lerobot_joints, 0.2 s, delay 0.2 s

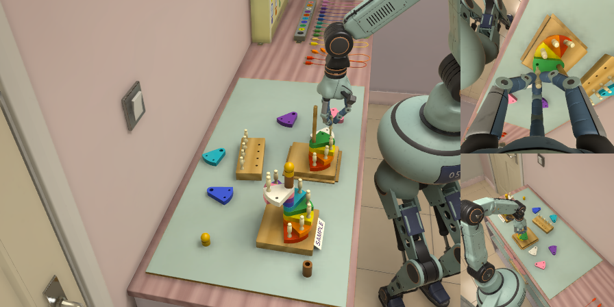R joints 106 13 120 14 50 5, -115 -387 163, 1 -1 -100, -49 -87 0, 5, tips 0 -10 146, 11 6 146, -8 4 146. Torso joints 205. Base. Camera 905 -1017 978, -75 23 -62, 34 94 -7
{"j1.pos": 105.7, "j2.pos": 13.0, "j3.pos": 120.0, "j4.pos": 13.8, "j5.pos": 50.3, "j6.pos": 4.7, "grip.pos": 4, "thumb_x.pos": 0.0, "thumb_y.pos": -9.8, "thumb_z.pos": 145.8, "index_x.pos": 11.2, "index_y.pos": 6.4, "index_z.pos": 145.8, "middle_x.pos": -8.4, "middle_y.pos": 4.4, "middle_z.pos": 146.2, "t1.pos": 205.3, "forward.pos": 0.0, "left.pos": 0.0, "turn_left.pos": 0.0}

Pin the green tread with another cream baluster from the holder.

{"j1.pos": 105.7, "j2.pos": 14.8, "j3.pos": 121.4, "j4.pos": 15.2, "j5.pos": 47.1, "j6.pos": 3.2, "grip.pos": 0, "thumb_x.pos": 0.0, "thumb_y.pos": 3.2, "thumb_z.pos": 138.6, "index_x.pos": -6.5, "index_y.pos": -2.1, "index_z.pos": 134.8, "middle_x.pos": 9.2, "middle_y.pos": -6.0, "middle_z.pos": 133.9, "t1.pos": 205.3, "forward.pos": 0.2, "left.pos": -0.1, "turn_left.pos": 0.0}
